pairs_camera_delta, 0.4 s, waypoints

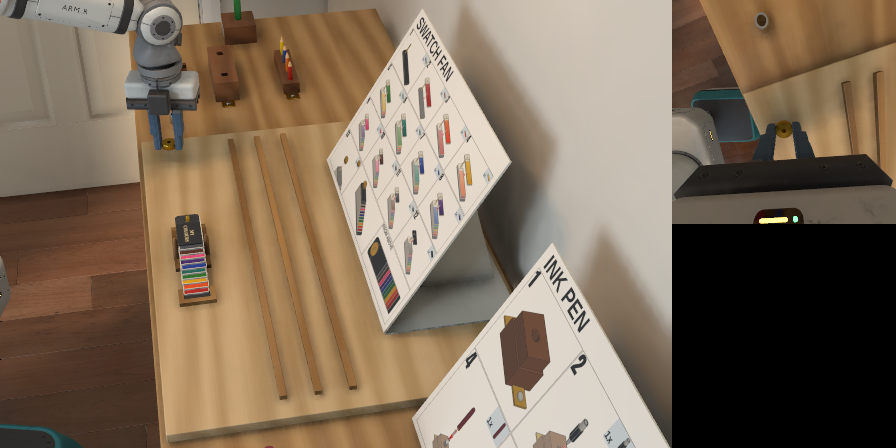R -276 -137 1724, 0 79 62, 100 2 -3, 23. Camera 1003, 0 -79 -61

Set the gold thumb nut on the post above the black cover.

position x=+22 y=+43 z=-101 rotation rx=+0.0 ry=-20.3 rz=-16.0 grip=-10
